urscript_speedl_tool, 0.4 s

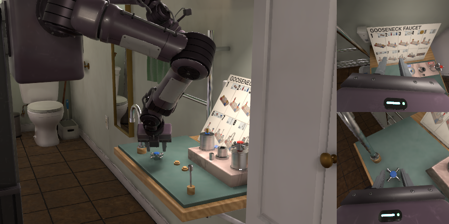R -45 465 1405, 3 75 66, 100 0 -5, 43. L 100 171 1539, 65 75 15, 22 1 -98, 34. Base. Camera 522, 0 23 97, 100 1 0

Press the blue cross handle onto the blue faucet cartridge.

speedl(in_tool([-0.019, 0.001, 0.037, 0.00, 0.00, 0.00]), a=5) # right
rq_move(154) # right
speedl(in_tool([0.000, 0.000, 0.000, 0.00, 0.00, 0.00]), a=5) # left
rq_move(177) # left
set_base([0.000, 0.000, 0.000])
